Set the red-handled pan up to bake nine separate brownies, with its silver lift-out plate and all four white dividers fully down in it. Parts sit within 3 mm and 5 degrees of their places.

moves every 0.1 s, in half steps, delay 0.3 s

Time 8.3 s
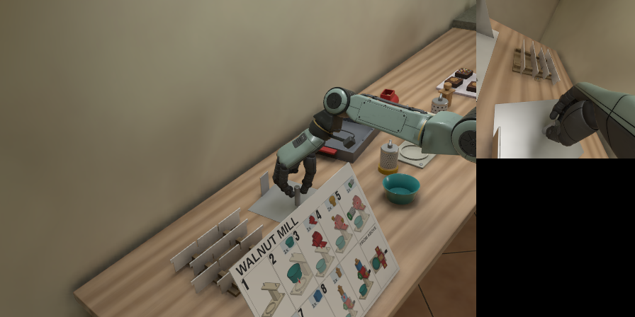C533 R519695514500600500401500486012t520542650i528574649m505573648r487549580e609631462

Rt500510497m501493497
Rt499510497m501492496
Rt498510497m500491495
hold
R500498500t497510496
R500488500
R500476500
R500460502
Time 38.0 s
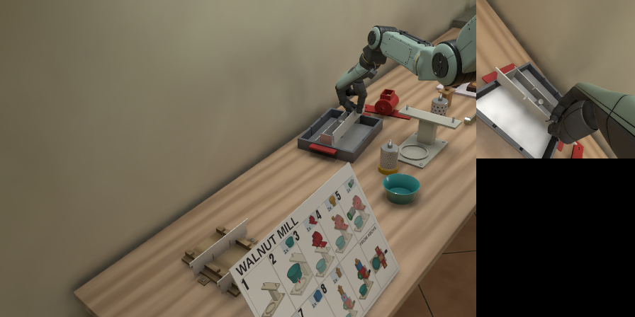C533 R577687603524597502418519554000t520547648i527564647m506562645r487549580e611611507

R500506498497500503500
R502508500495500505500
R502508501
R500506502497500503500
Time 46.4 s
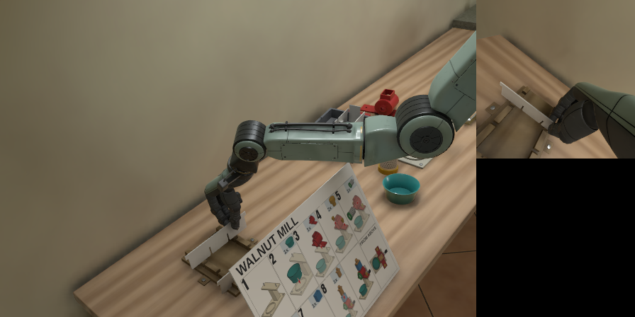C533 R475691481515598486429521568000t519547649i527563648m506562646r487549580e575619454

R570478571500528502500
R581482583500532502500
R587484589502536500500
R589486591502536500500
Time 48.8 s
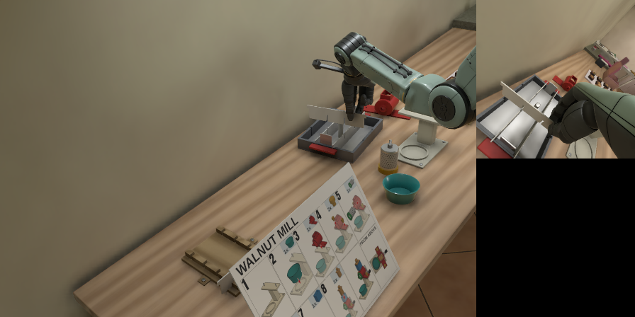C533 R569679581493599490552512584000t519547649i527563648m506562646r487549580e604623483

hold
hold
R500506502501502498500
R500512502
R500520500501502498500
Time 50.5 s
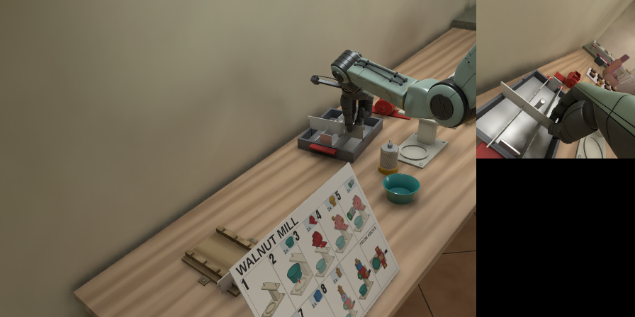C533 R568690582494600493555509583000t519547649i527563648m506562646r487549580e603623484

R502504500
R502510500
R500516498
R500520500
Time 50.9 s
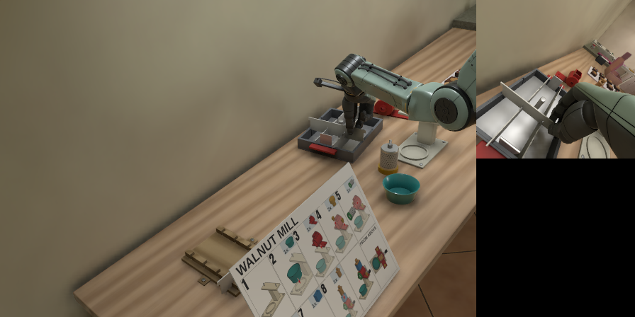C533 R569691581491599495554509584000t519547649i527563648m506562646r487549580e604624482

R500520500
R500518500
R498516500
hold
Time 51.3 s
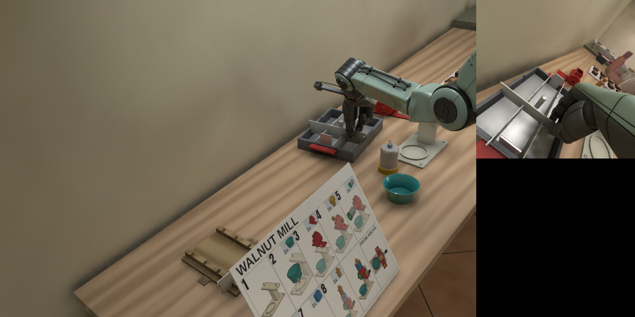C533 R569695581491599495554509584000t519547649i527563648m506562646r487549580e604624482

hold
hold
Rt498492500i500505501m500506502
Rt499495499i500505500m500506501
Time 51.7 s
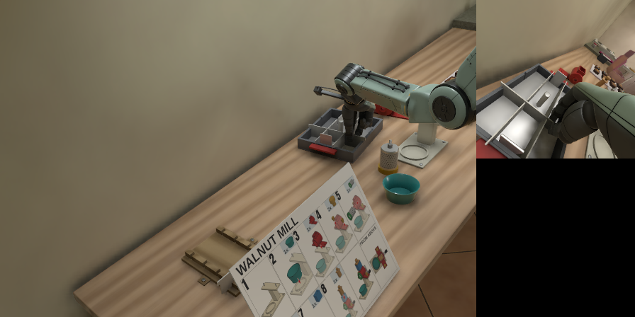C533 R569698581491600495554509584000t519547649i527563648m506562646r487549580e604623483

Rt500496498i499505500
Rt499492500i500506501m500507502
Rt499495501i500505502m500505502
Ri500502501m500503502
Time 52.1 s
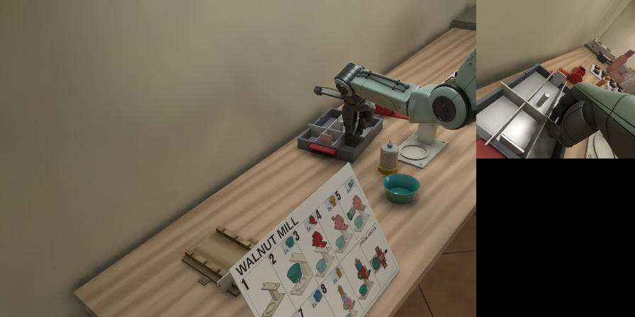C533 R569698581491599495554509584005t518543648i527567648m506567647r487549580e604623483

Ri500500501
hold
hold
hold
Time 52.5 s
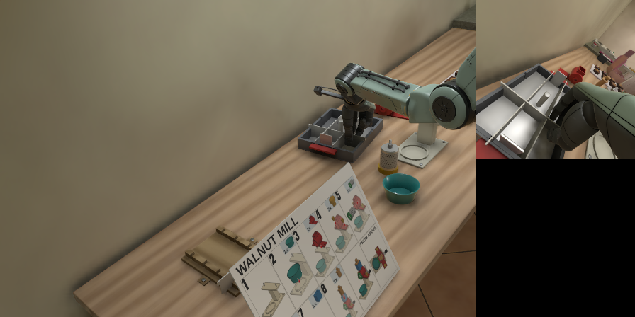C533 R569698581491599495554509584016t517537648i527572650m505572649r487549580e604623483

R500488500
R500474498
R496458493498498500500
R490448484498494499500
R476454461498486499500
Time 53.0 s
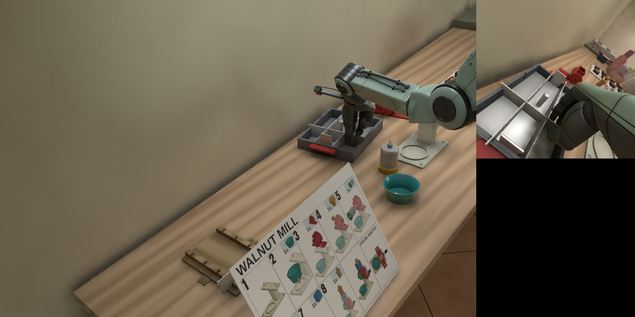C533 R569697581491599495554509584015t517537649i527572650m505572649r487549580e604623483

R458470434496478501500
R444484411496470501500
R435494397496464501500
R429500390494462501500
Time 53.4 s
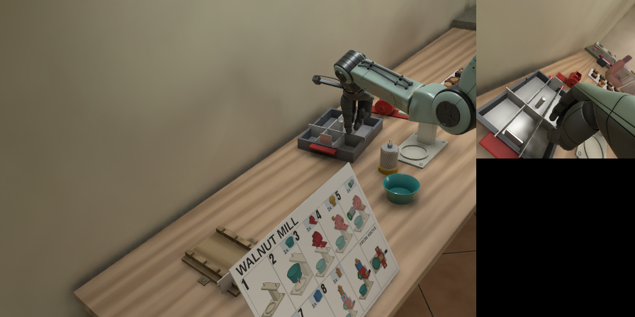C533 R566687577492599493550510586015t517538649i527572650m505572649r487549580e605625479

R427502391492462500500
R425502393492462500500
R423502394492462500500
R423502392494462500500
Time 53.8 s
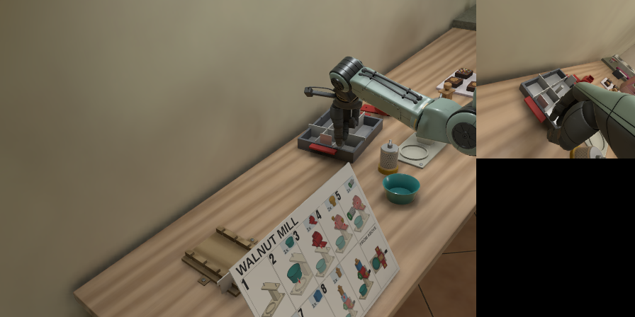C533 R553685555494599489526512596015t517538649i527572650m505572649r487549580e608630465

R423502392494462500500
R423504392494462500500
R423502392492462500500
R423502392492462500500
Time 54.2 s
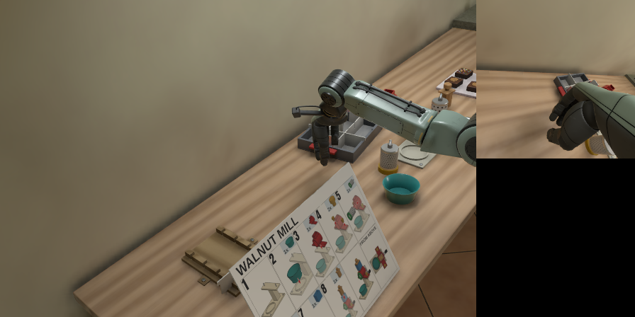C533 R537685531499599484499516599015t517538649i527572650m505572649r487549580e609632457

R421500392494462500500
R423500392493462498500
R423500392493462498500
R423498392495462497500
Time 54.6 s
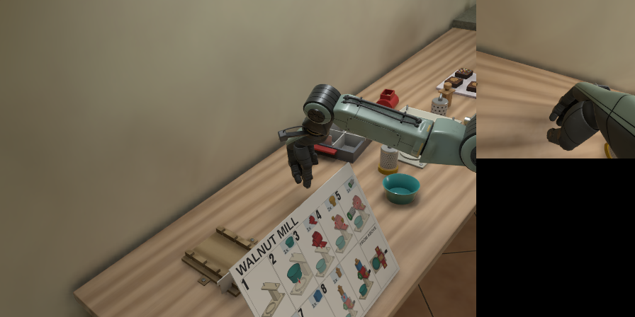C533 R520685507505598480471520594015t517538649i527572650m505572649r487549580e607632453

R426496395495464497500
R433500408495468497500
R443506424496474499500
R462518448496482499500
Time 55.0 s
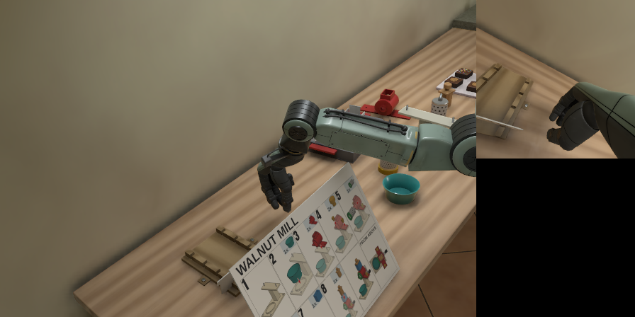C533 R504685483514597480446524581015t517538649i527572650m505572649r487549580e599630451

R480528470496490499500
R490538486498496500500
R497546497
R500542500
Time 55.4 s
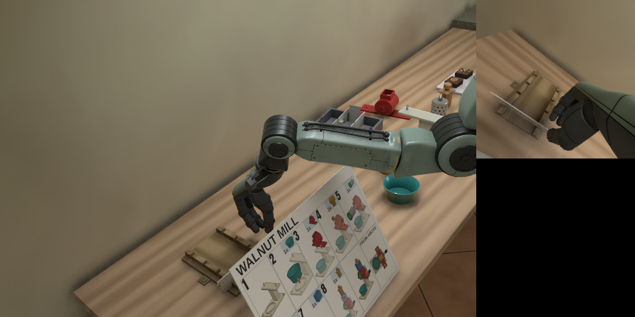C533 R493686467520596481432527568015t517538649i527572650m505572649r487549580e590627449

R500530500
R500516500
hold
hold
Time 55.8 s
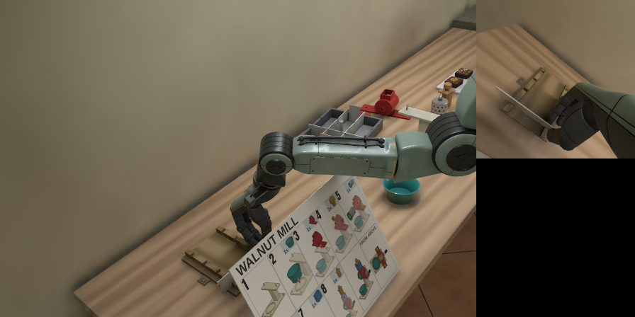C533 R491695465521596481431528567015t517538649i527572650m505572649r487549580e589627448

Rt500508500i500495499m500494499
Rt501511499i500490497m500491496
Rt501512499i500490497m500491496
Rt501508499i500491497m500492496
Rt502511498i500491496m501492496
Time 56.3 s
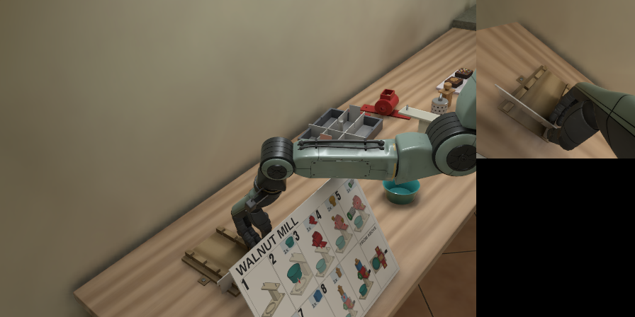C533 R491697465520596481431528567012t517539649i527570650m505571649r487549580e589627448

Rt503515495i500491496m501491495
Rt503518494i499491496
Rt503519493m500491495
Rt504521492
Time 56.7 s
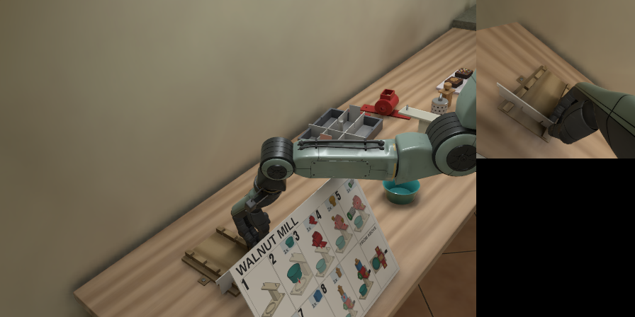C533 R491697465520596481431528567000t518546649i528563648m506563646r487549580e589627448

Rt504522492
hold
hold
R500488500
R500476500
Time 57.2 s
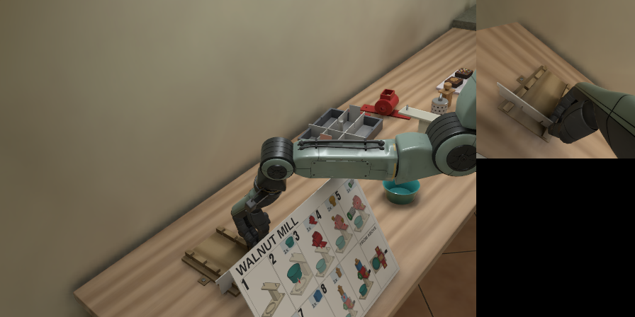C533 R491697465520596481431528567000t518547649i527563648m505563646r487549580e589627448

R500462500
R503452503
R515456517500504502500
R527466534500510502500
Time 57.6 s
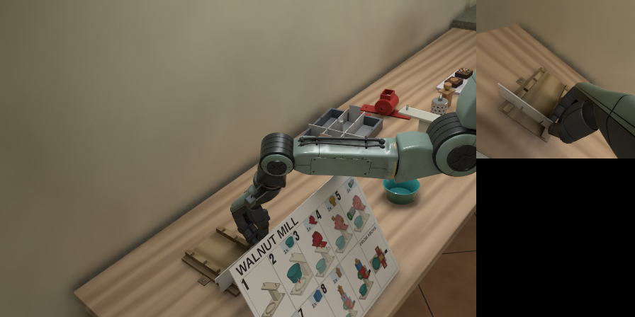C533 R491694465520596481431528567000t518547649i527563648m505562646r487549580e589627448

R543476557500518502500
R557482576500524502500
R568488588502526501500
R572488595502528501500
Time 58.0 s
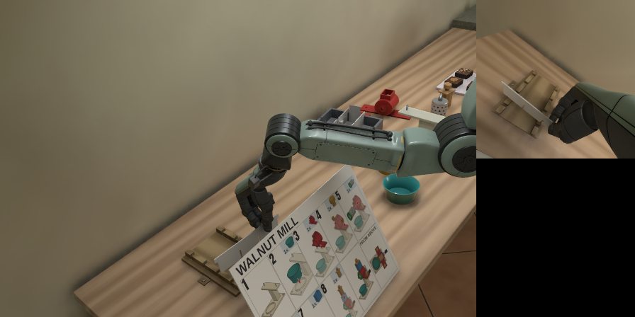C533 R495685470517596480434526571000t519547649i527564648m505562646r487549580e593628449

R575488599502530501500
R573488599504530501500
R573488599504530501500
R572488597504530499500
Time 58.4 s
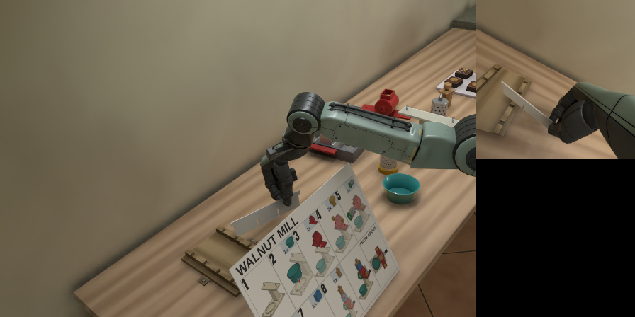C533 R510682490511597478450524583000t519547649i527564648m505562646r487549580e602631451

R572488597506532499500
R573488599506530499500
R575488599504530499500
R575486599504530499500
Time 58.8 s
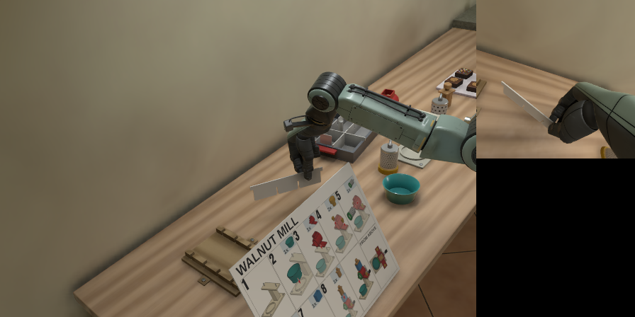C533 R526679512505597478470522593000t519547649i527564648m505562646r487549580e609632454

R573486599506530499500
R574488597506530500500
R576490596506530500500
R576488596506530499500
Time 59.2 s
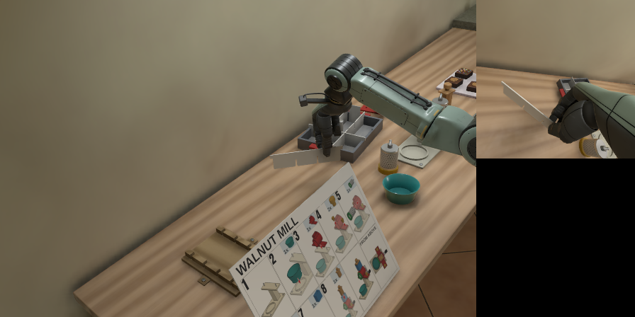C533 R542676534500598480493520598000t519547649i527564648m505562646r487549580e611632458

R573490599506530499500
R569492602506530499500
R564494605506532499500
R556498607505532497500
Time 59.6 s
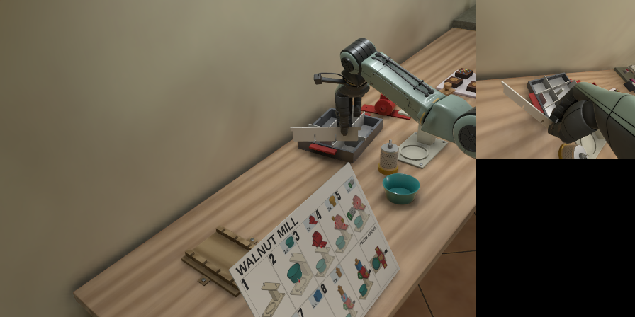C533 R559674555495599484515517597000t519547649i527564648m505562646r487549580e611631465

R550502607503530497500
R543506603503528497500
R534516584505524497500
R524526562503518497500
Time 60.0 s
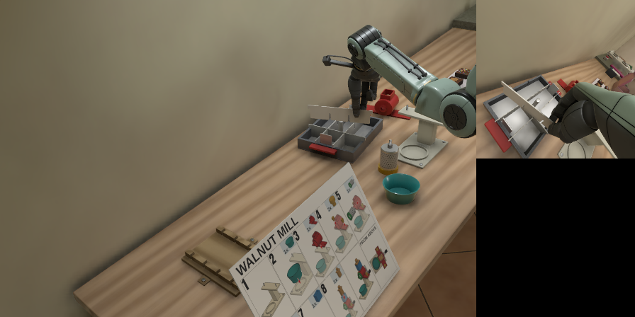C533 R572673578493599487538515591000t519547649i527564648m505562646r487549580e608626478

R513528534
R503524512504502499500
R498514500
hold
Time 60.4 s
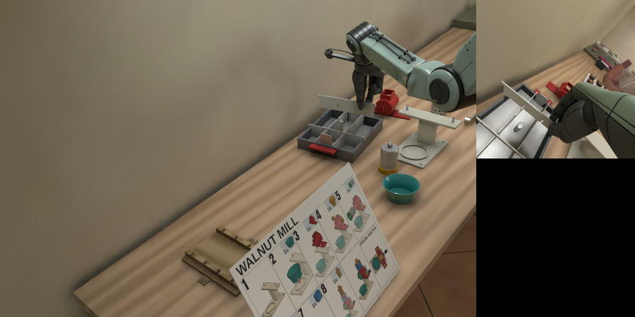C533 R579678595493599489552513584000t519547649i527564648m505562646r487549580e605619493

hold
hold
hold
R500506502498502500500
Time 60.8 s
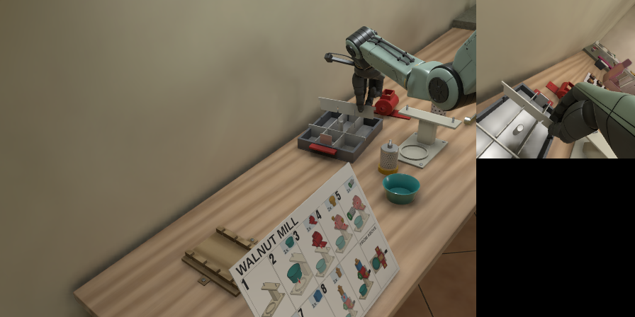C533 R579680596493599491552512584000t519547649i527564648m505562646r487549580e605618494

R500512502494502501500
R502518501494500501500
R503520503496500501500
R500522502
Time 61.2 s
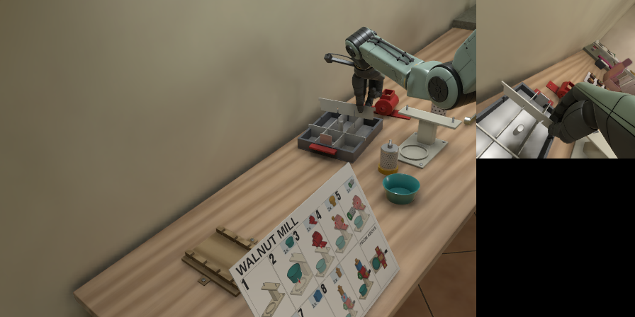C533 R579681596493599489553513584000t519547649i527564648m505562646r487549580e605618494

R498522500
R500520498
R500516498
R498510500
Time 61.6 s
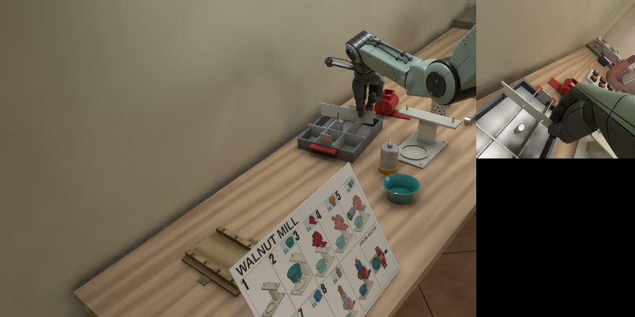C533 R580686596492599487553516583000t519547649i527564648m505562646r487549580e605616497

R497506503
R499506502503500503500
R502508500506500507500
R501508498
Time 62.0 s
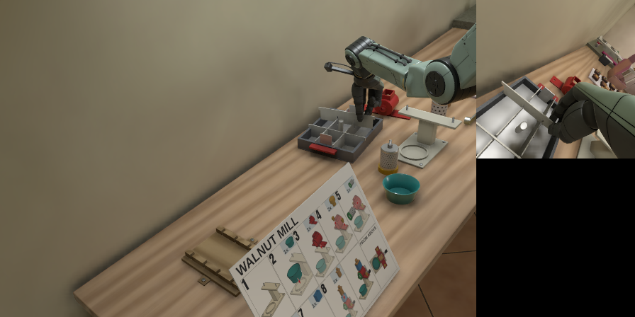C533 R579689596492599487553515583000t519547649i527564648m505562646r487549580e604616497

R501506498503500503500
R501506498
R501506498
R502510500
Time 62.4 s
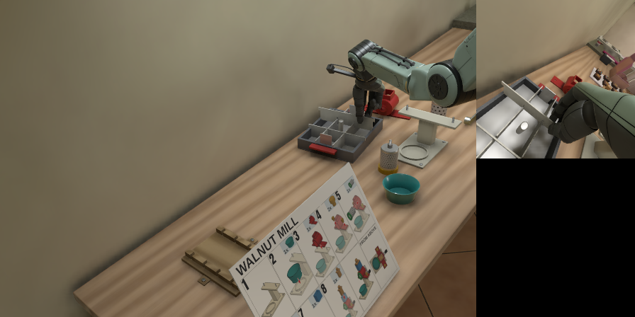C533 R579691596489599489552515584000t519547649i527564648m505562646r487549580e606617496

R502518500
R500520500
R498518500
R498516500
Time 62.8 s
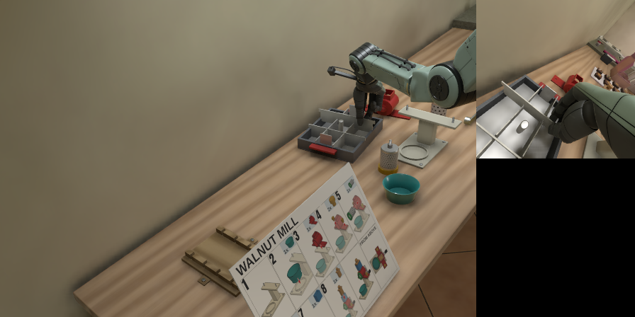C533 R580693596488599490552515584000t519547649i527564648m505562646r487549580e606618495

R498516500500500500500
hold
R500502500
hold
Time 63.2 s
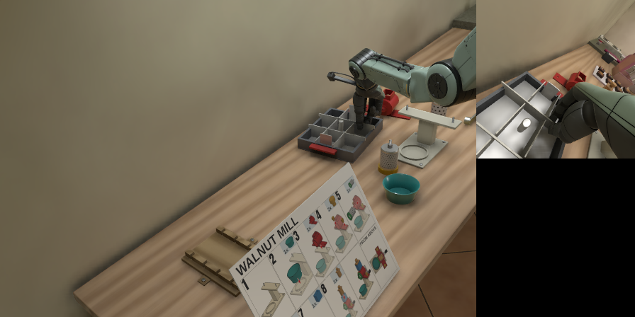C533 R580697596488599490552515584000t519547649i527564648m505562646r487549580e606617496

hold
Rt499492500i500505501m500506502
Rt500494499i499505500m500506501
Rt501496498
Rt500492500i500506501m500507502
Rt499495501i501505502m500505503
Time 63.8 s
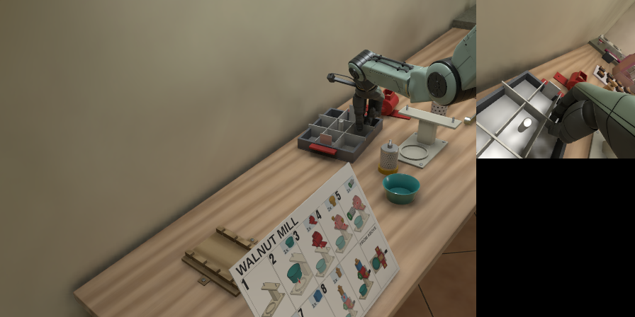C533 R580698596488599490552515584000t519546649i527564648m505563646r487549580e605617497

Ri501502501m500503502
Rt499500500m500500501
Ri500499500
hold
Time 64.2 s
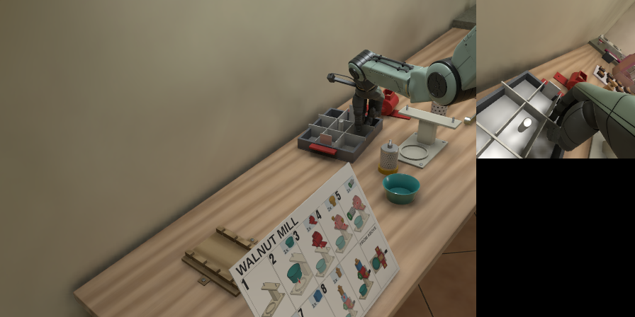C533 R580698596488599490552515584015t518538648i527572649m505572649r487549580e605617496

hold
R500492500t502497500i504506500m503506500
R500480500t502493500i504510500m503510500
R500460500t502490500i503512500m502512500
R500442498t500489500i501512500m501511500
R493430489t500490500i500510500m500509500
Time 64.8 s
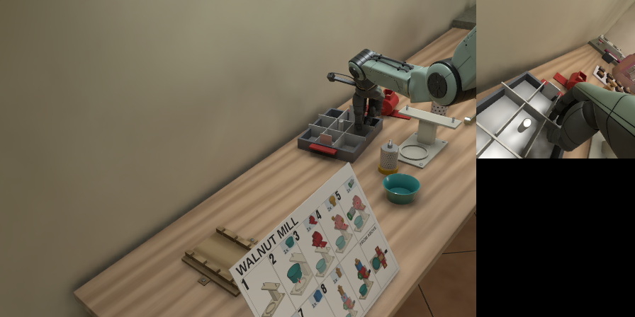C533 R580697596488599490552515584020t518536648i529575650m507575649r487549580e605617496

R486428479
R477430465
R470438456
R470452454
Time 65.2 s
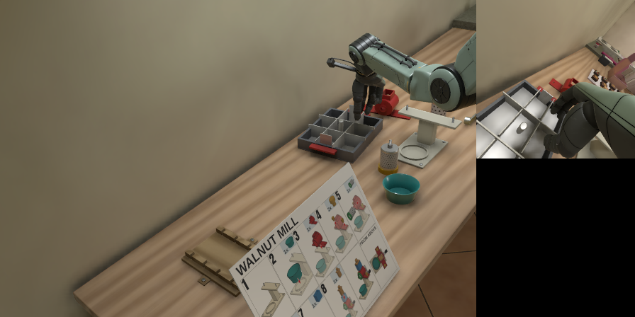C533 R579683595488599490552515584047t519523648i531590650m508589649r487549580e606619493

R473462457
R479476468
R487486481
hold
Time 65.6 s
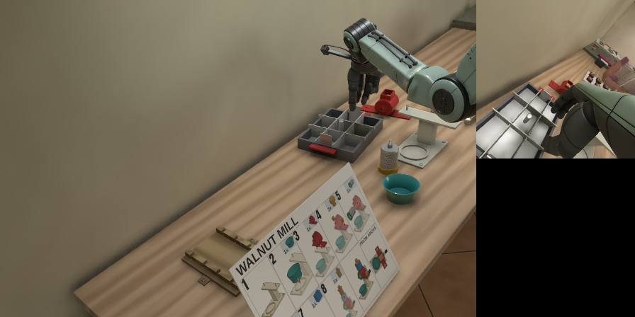C533 R573671585488599491552514584050t519521648i531591650m508590650r487549580e605622487

R499500496
hold
R500500500
hold
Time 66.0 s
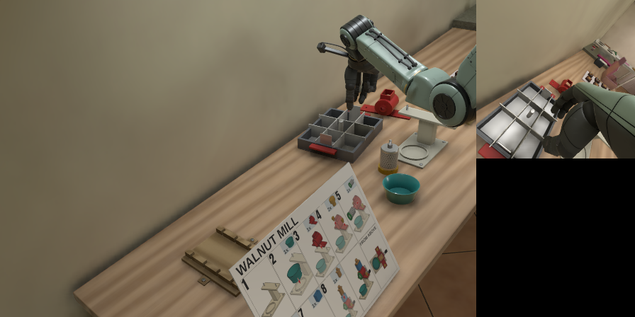C533 R570668582488599490552515584050t519521648i531591650m508590650r487549580e605623485

hold
hold
hold
hold
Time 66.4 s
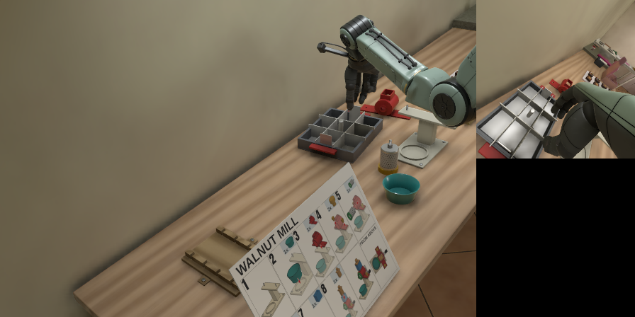C533 R570668581488599490552515584050t519521648i531591650m508590650r487549580e605623485

hold
hold
hold
hold
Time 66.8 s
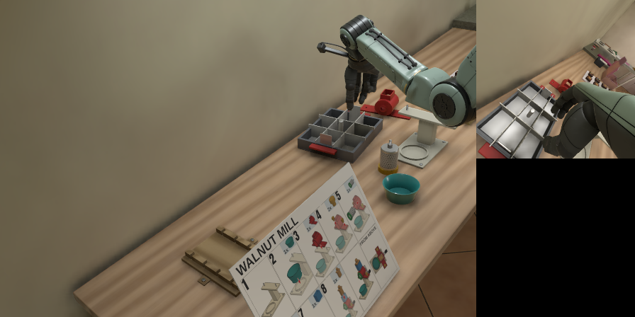C533 R570668581488599490552515584050t519521648i531591650m508590650r487549580e605623485

done
